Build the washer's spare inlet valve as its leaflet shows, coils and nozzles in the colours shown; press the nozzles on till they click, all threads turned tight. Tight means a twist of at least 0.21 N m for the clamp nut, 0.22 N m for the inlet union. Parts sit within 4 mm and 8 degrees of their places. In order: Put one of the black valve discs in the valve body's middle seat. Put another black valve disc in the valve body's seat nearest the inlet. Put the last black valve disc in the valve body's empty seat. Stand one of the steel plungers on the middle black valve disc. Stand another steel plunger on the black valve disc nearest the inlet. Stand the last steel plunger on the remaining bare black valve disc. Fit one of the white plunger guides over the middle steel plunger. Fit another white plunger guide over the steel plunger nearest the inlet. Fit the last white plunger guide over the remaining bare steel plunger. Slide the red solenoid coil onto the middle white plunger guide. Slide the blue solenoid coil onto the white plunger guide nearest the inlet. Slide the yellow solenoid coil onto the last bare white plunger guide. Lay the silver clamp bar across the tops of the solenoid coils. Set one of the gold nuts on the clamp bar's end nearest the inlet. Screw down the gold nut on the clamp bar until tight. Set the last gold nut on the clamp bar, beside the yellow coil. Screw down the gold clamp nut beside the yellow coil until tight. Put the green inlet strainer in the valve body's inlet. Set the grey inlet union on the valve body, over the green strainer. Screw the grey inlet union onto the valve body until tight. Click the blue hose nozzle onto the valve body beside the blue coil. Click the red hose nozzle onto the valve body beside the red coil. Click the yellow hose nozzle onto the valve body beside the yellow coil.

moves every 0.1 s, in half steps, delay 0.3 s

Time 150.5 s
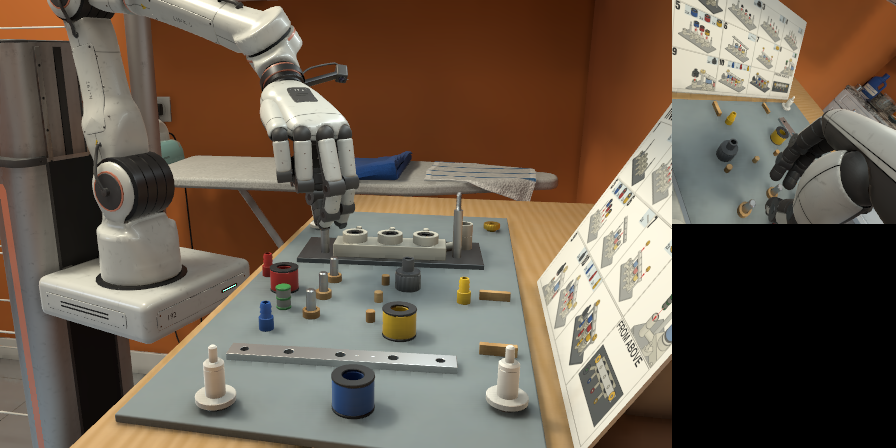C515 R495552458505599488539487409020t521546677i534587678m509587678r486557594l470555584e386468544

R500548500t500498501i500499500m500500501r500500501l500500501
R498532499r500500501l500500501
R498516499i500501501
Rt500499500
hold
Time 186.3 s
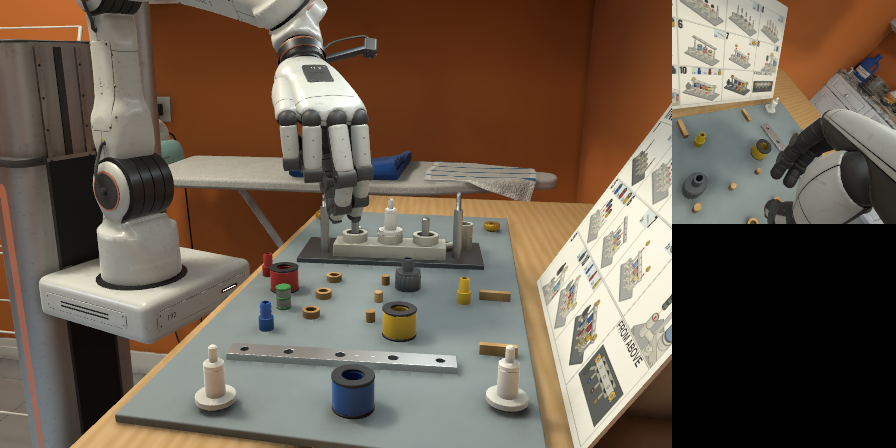C515 R497545439502600494527494404026t521543677i533590678m509590678r486557593l469556585e400466536

R452508403498502499500
R452508403
R451508405
R450508402499502502500
R452508403
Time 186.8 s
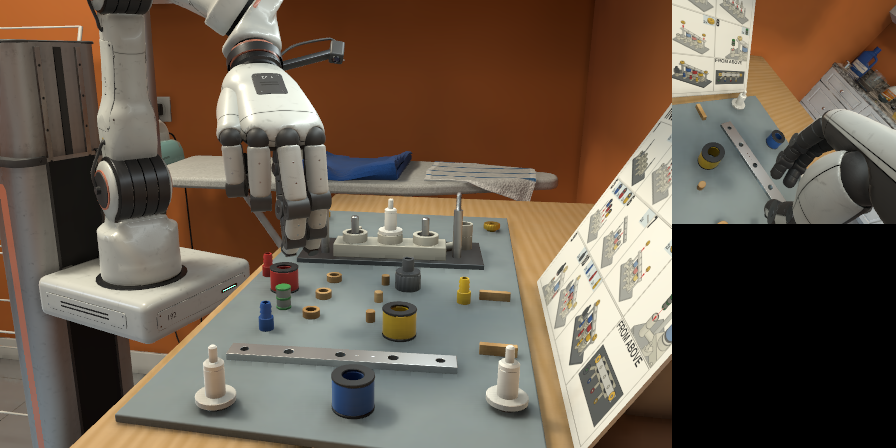C515 R484547413502600496527496404026t521543677i533590678m509590678r486557593l469556585e408466529

R456508409
R457508416
R465508429
R472504445
R479502460
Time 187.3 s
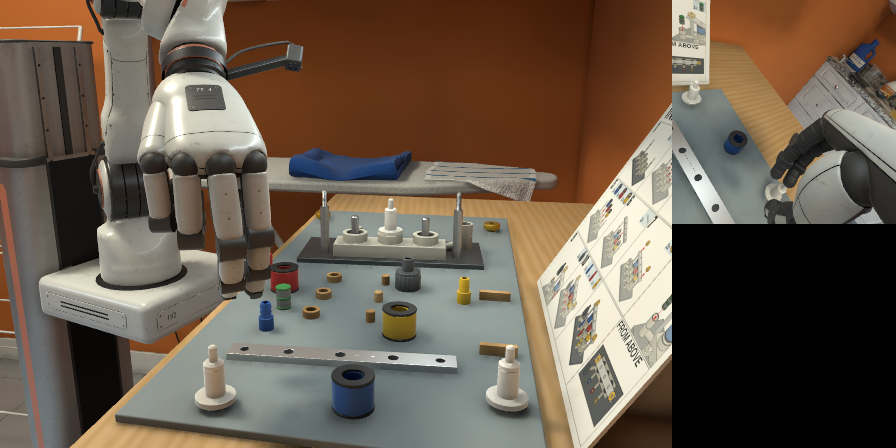C515 R471549388501600497526497404026t521543677i533590678m509590678r486557593l469556585e414469514

R488502474
hold
hold
hold
R499498502500500500500
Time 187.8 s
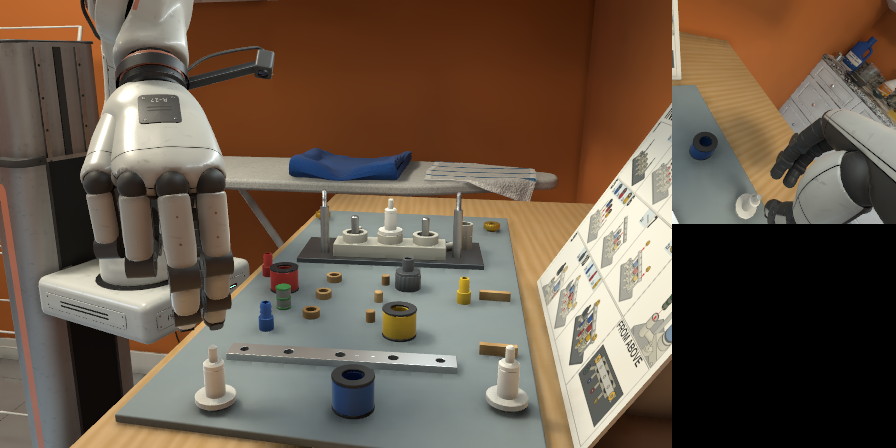C515 R466550376501600497526497404026t521543677i533590678m509590678r486557593l469556585e415472505

hold
hold
R507524508
R515548511
R512562508
